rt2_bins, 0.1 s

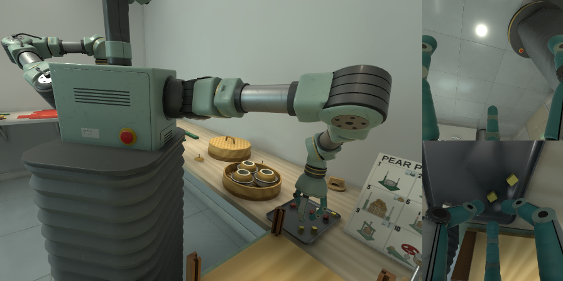R 78 -584 65, 0 0 -100, -91 -42 0, 27, tips 0 -21 147, 18 11 147, -19 11 147. L 376 298 351, 0 0 -100, 0 -100 0, 142, tips 0 82 147, 71 -41 147, -71 -41 147. Base. Camera -533 -336 490, 94 12 -30, 14 -99 5

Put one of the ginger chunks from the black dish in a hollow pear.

0 128 128 122 128 128 128 205 128 128 128 128 128 128 128 128 128 128 128 128 128 128 128 0 128 128 128 128 128 128 128 128 128 128 128 128
